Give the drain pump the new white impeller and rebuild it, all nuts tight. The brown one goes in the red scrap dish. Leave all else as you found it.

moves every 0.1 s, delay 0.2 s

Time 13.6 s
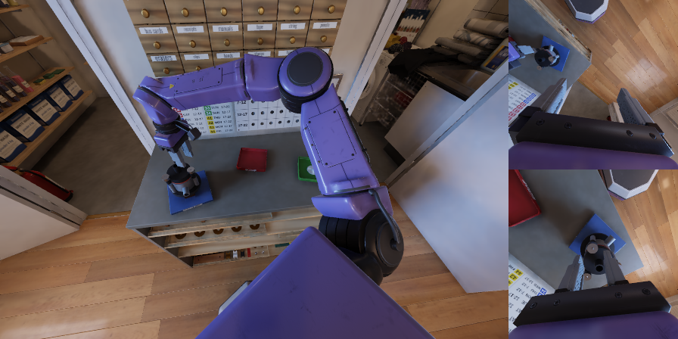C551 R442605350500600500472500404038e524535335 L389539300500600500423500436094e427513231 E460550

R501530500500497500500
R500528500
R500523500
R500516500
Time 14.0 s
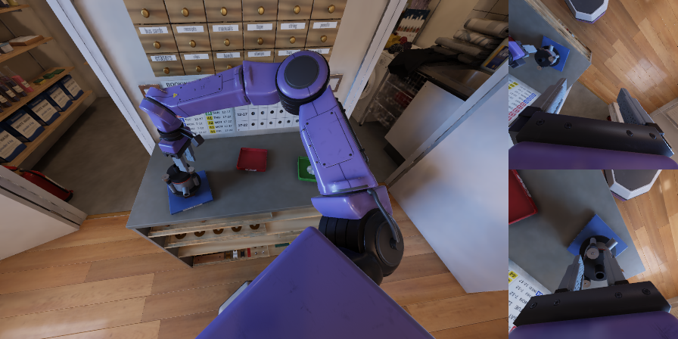C551 R443612350500600500475500403038e523537336 L389539300500600500423500436094e426513231 E460550

R500511500
hold
R500503500500500500462
hold
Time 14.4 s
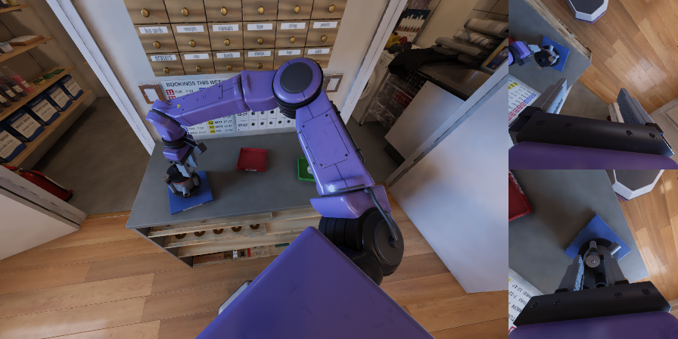C551 R443619350500600500475500403038e522540337 L389539300500600500423500436094e427513231 E460550

hold
R500500499
R500500499500495500500
R500500499500475500500
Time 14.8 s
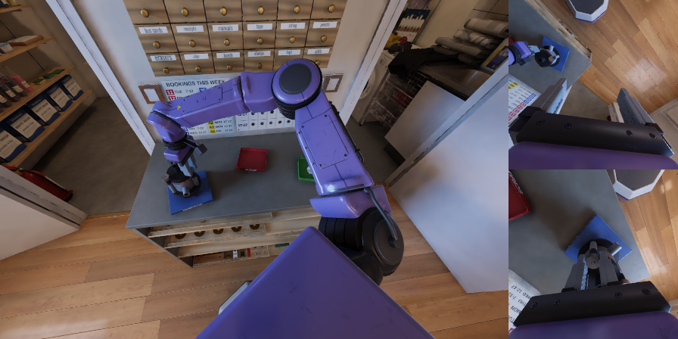C551 R443620350500600500475500403024e522540337 L389539300500600500423500436094e426513231 E460550

R500500499500451500500
R500500499500433500500
R500500499499427500500
R500500499499426500500
